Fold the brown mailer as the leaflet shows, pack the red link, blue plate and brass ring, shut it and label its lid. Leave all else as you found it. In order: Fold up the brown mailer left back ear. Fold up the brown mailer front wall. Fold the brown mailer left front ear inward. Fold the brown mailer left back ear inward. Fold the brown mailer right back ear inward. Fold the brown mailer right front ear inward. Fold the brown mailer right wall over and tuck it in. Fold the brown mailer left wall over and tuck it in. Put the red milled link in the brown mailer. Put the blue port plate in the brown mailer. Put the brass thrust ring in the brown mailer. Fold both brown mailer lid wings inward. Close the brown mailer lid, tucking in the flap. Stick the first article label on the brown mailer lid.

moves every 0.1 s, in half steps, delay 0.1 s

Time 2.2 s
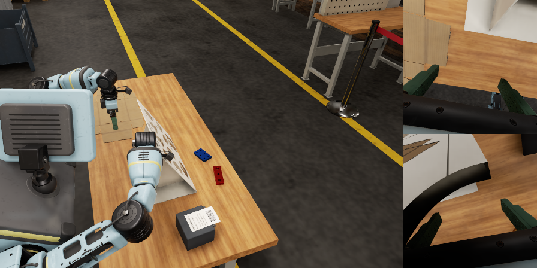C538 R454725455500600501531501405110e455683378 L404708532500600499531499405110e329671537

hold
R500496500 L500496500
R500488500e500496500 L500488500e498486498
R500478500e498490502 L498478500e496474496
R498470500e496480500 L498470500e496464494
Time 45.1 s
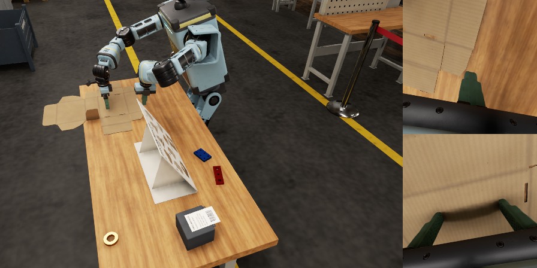C538 R361750637499600499466500594103e385672707 L424733612484599505593513536000e464650544

L495508522498500498526
L495514546496502494540e438508536
L491518555496502492540e429510546
L483518549496502494540
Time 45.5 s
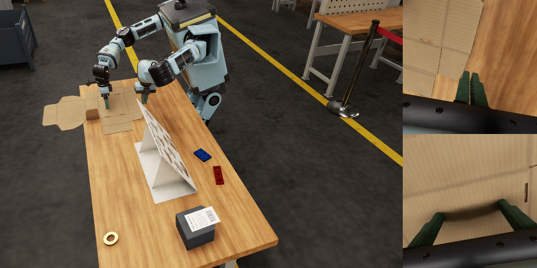C538 R361750637499600499466500594103e385672707 L423734617487599503593511535012e457651548

L466526538496502494540
L448534529496502494540
L431538522496502494540
L429538516496500494535
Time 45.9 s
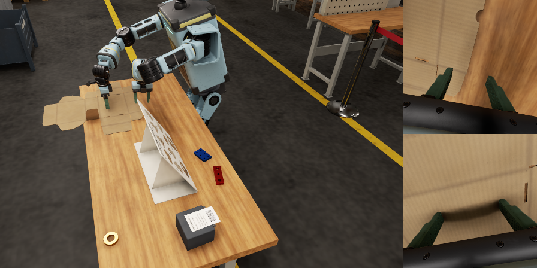C538 R361750637499600499466500594103e385672707 L416740626491600500594509533069e444655558

L454524507
L484510499
hold
hold
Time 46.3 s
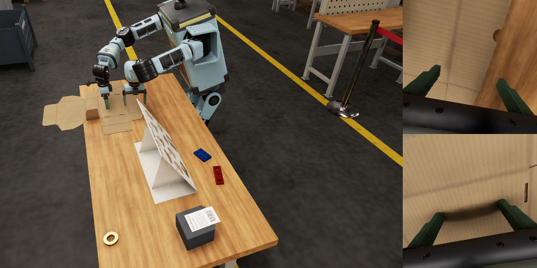C538 R361750637499600499466500594103e385672707 L407745629494600498594507533104e438658565

hold
L490518495
L480534493
L478536493
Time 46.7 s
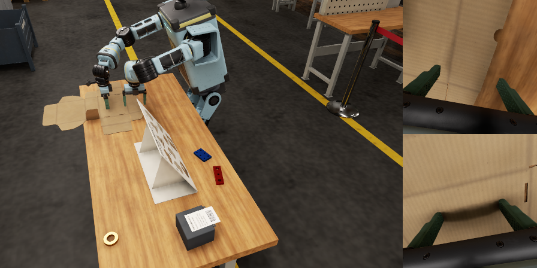C538 R361750637499600499466500594103e385672707 L406746628493600498594507533104e438658565

L480530493e493510510
L477518491
L473506490502500502500
L475502489513500509500
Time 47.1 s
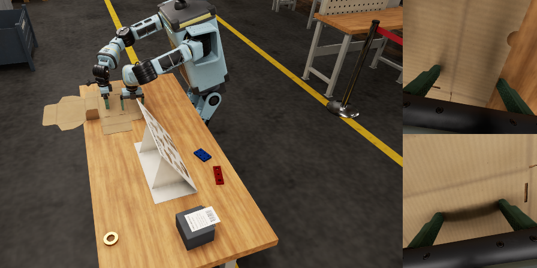C538 R361750637499600499466500594103e385672707 L403752627494600498594506533105e437661567

L484496493523502515500
L484492493529502520500
L484490493527504522500
L484486497514510525500
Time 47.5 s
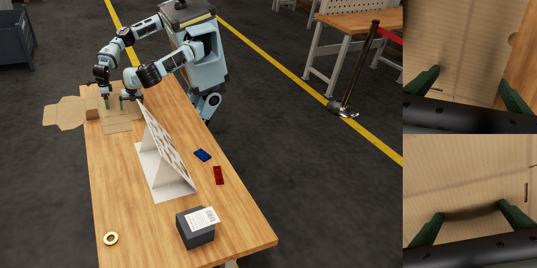C538 R361750637499600500466500594103e385672707 L402751627488598514594507533106e444662560

L484482499498514530500
L484478497490510535500
L484474495490502533500
L482472493495500522500
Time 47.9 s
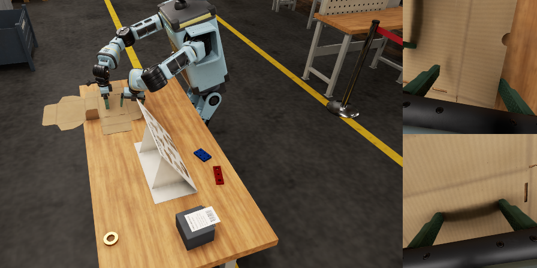C538 R361750637499600499467500594103e385672707 L401747628470594518593525526106e449663555

L477472491499498510500
L477476485500488504500e500486496
L481482481500476504500e504494496
L487486479500470504500e506502498
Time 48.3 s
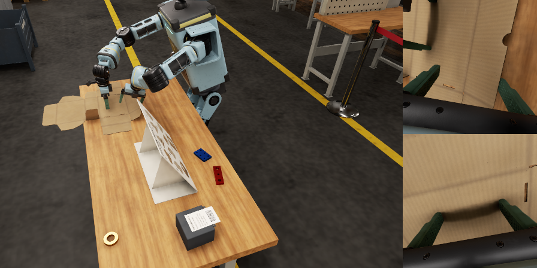C538 R361750637499600499467500594103e385672707 L400742627462591515590532528106e451662553

L485486479502472504500
L477486483504488502500
L467484484506506500470
L456486475510512491500
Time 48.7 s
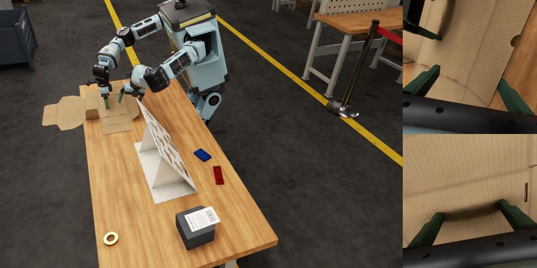C538 R361750637499600499467500594103e385672707 L399739624460591511585532543105e452661553

L450492465511508485460
L444510465511506481462
L442530471511508479466
L448540475509506479500
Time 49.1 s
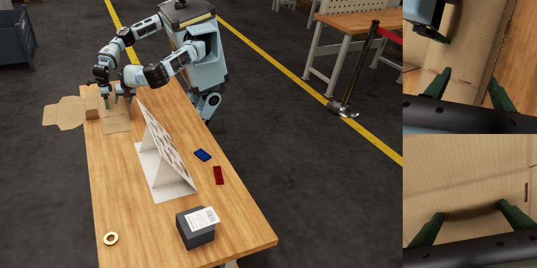C538 R361750637499600499467500594103e385672707 L390738619471593521590519538059e451656552

L459534480507506482491
L483488485501506484500
L501444484495504490490e500460494
L529436486494502496500e517450479
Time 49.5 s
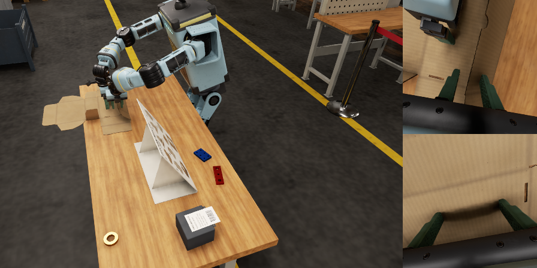C538 R361750637499600499467500594103e385672707 L384741616487595527594503534037e446658557

L557454487490500499490
L577482485486498501500
L585500487486498503491
L589508487486498503500
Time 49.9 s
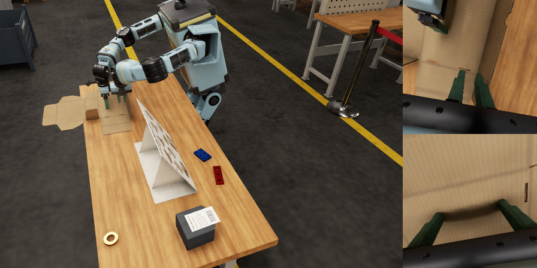C538 R361750637499600499467500594103e385672707 L395731613489597520594504534019e452650551

L589510487486498503490
L589510489486498503500e535496480
L582510489486500503500
L548506491
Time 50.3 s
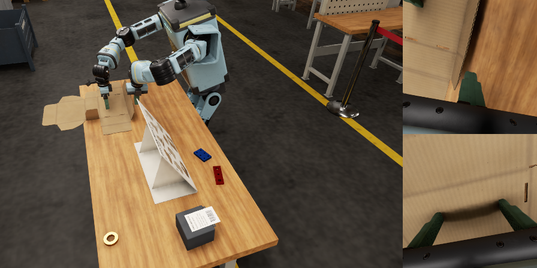C538 R361750637499600499467500594103e385672707 L416732611485598509593510535000e462649545

hold
L498502498
hold
hold
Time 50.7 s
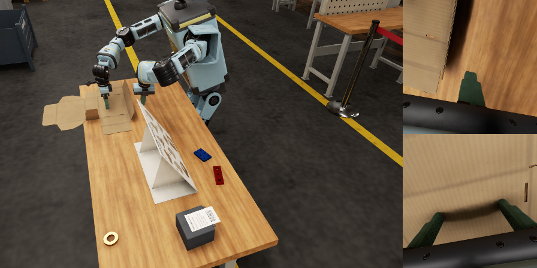C538 R361750637499600499467500594103e385672707 L422733610484599506593513534000e464649544

hold
L496548492493498510500
L491590482487498519500
L470586472489500519500
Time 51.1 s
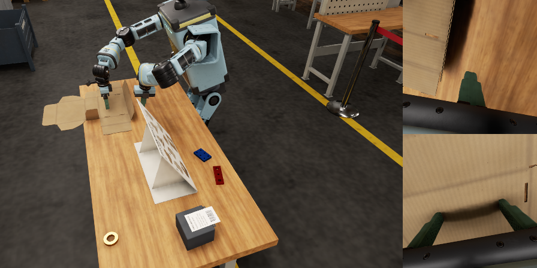C538 R361750637499600499467500594103e385672707 L422740609480598502592518534000e464651544

L442560463493500514500
L419532457e479500511
L407512459502500500500e473482514
L406502473512502495500e473482514
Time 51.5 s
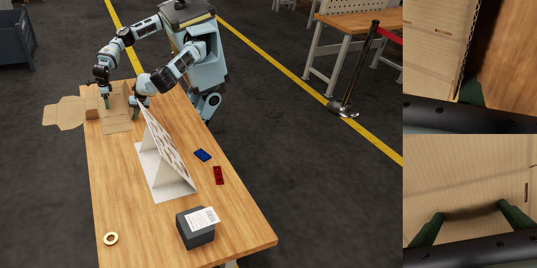C538 R361750637499600499467500594103e385672707 L409750601472596498590527533000e461659546

L413500489521502491500e471486516
L426498508527504484500
L435494526531506482500
L451496551527506476500
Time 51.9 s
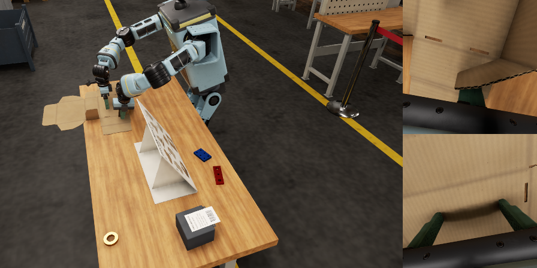C538 R361750637499600499467500594103e385672707 L391750601480597514593514534000e454656550

L468498572522508471500
L493502581516510469500
L512506575512510471500
L529508556509508475500e474514532
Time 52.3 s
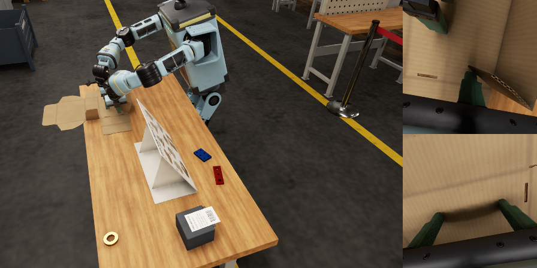C538 R361750637499600499467500594103e385672707 L387749616502596529595489529000e443660560

L532500534507504482500e489502513
L508462506502500496500e502476492
L481422487496498508510e509450479
L464400472491496513509e509434479
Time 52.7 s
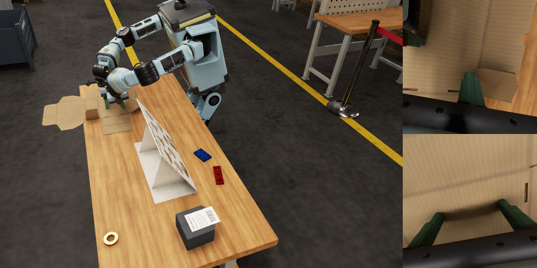C538 R361750637499600499467500594103e385672707 L390744622511594532594481526000e440660563

L462410460486496509534e505438488
L445440451484498507500e492458504
L425472448484498505540e479480523
L413490449484498505539e466494538
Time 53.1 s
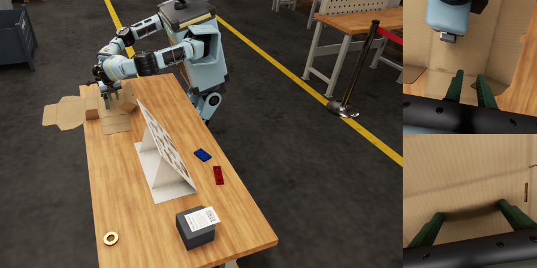C538 R361750637499600499467500594103e385672707 L380728613503598522595490530032e440648561

L407496447482498507540e463500546
L409504447482498507540e459510554
L413512449482498507536e459516558
L429542458480500507500
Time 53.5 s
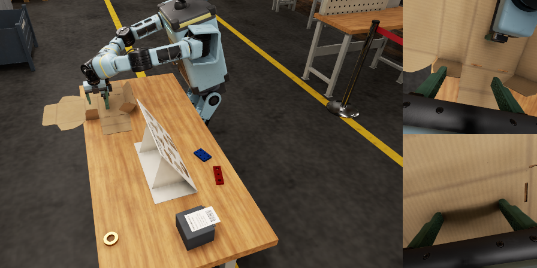C538 R361750637499600499467500594103e385672707 L361726602499600509595498532089e432648571

L448568467480500505500
L471552480486500505500
hold
hold
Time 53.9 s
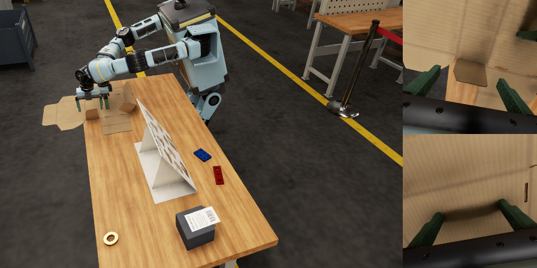C538 R361750637499600499467500594103e385672707 L352736596495600498595505532104e426655582

hold
hold
hold
L498506500
hold
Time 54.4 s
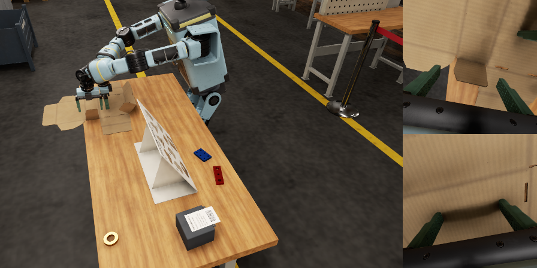C538 R361750637499600499467500594103e385672707 L352736596495600498595506532104e426655582

hold
hold
L496528496502498498489
L496550494502498496472
L498554496
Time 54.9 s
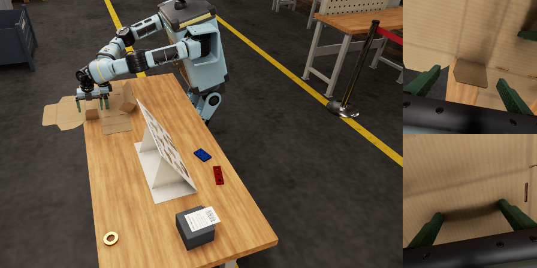C538 R361750637499600499467500594103e385672707 L352738596495600498594505532104e426657583

L496542498
L496526496
hold
L498504498
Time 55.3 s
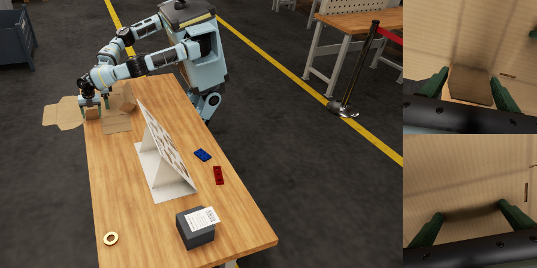C538 R361750637499600499467500594103e385672707 L352747596496600499594504533076e425663587

L498504498500500500487
hold
hold
hold
